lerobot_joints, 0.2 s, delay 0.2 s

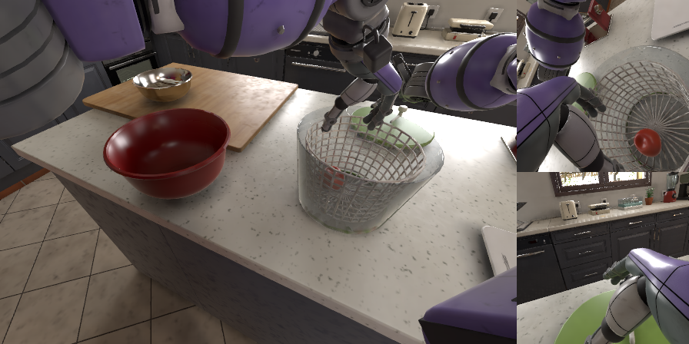R joints -40 128 23 53 -121 22 -43, 671 -638 90, 68 -1 -74, 16 -98 15, 96, tips 15 -12 123, 21 106 124, 4 106 125, -13 107 122. L joints 141 -16 -93 65 106 -56 -14, 446 -293 192, 27 7 -96, 3 100 8, 77, tips 15 -2 124, 24 -94 126, 6 -94 125, -10 -40 66. Torso joints 405. Camera 173 -27 391, 69 -24 -68, -33 -94 0
{"right_j1.pos": -39.7, "right_j2.pos": 127.7, "right_j3.pos": 23.2, "right_j4.pos": 52.8, "right_j5.pos": -121.3, "right_j6.pos": 21.7, "right_j7.pos": -43.2, "right_grip.pos": 100, "right_thumb_x.pos": 15.0, "right_thumb_y.pos": -12.1, "right_thumb_z.pos": 123.0, "right_index_x.pos": 21.1, "right_index_y.pos": 105.7, "right_index_z.pos": 124.2, "right_middle_x.pos": 4.0, "right_middle_y.pos": 106.3, "right_middle_z.pos": 125.3, "right_ring_x.pos": -12.5, "right_ring_y.pos": 106.7, "right_ring_z.pos": 121.6, "left_j1.pos": 140.8, "left_j2.pos": -16.3, "left_j3.pos": -93.4, "left_j4.pos": 65.3, "left_j5.pos": 106.1, "left_j6.pos": -55.7, "left_j7.pos": -13.8, "left_grip.pos": 80, "left_thumb_x.pos": 15.4, "left_thumb_y.pos": -2.0, "left_thumb_z.pos": 124.3, "left_index_x.pos": 23.7, "left_index_y.pos": -94.0, "left_index_z.pos": 125.9, "left_middle_x.pos": 6.2, "left_middle_y.pos": -94.4, "left_middle_z.pos": 125.1, "left_ring_x.pos": -10.1, "left_ring_y.pos": -40.0, "left_ring_z.pos": 66.3, "t1.pos": 405.4}

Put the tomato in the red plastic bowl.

{"right_j1.pos": -38.8, "right_j2.pos": 127.5, "right_j3.pos": 23.1, "right_j4.pos": 53.2, "right_j5.pos": -121.2, "right_j6.pos": 22.0, "right_j7.pos": -43.6, "right_grip.pos": 100, "right_thumb_x.pos": 14.9, "right_thumb_y.pos": -12.0, "right_thumb_z.pos": 123.1, "right_index_x.pos": 21.1, "right_index_y.pos": 105.6, "right_index_z.pos": 124.3, "right_middle_x.pos": 3.9, "right_middle_y.pos": 106.3, "right_middle_z.pos": 125.3, "right_ring_x.pos": -12.6, "right_ring_y.pos": 106.7, "right_ring_z.pos": 121.6, "left_j1.pos": 128.0, "left_j2.pos": -16.1, "left_j3.pos": -93.7, "left_j4.pos": 68.6, "left_j5.pos": 92.5, "left_j6.pos": -52.6, "left_j7.pos": -15.1, "left_grip.pos": 71, "left_thumb_x.pos": 15.3, "left_thumb_y.pos": -5.2, "left_thumb_z.pos": 124.1, "left_index_x.pos": 23.7, "left_index_y.pos": -88.7, "left_index_z.pos": 125.0, "left_middle_x.pos": 6.2, "left_middle_y.pos": -88.5, "left_middle_z.pos": 125.2, "left_ring_x.pos": -10.1, "left_ring_y.pos": -40.0, "left_ring_z.pos": 66.5, "t1.pos": 402.7}
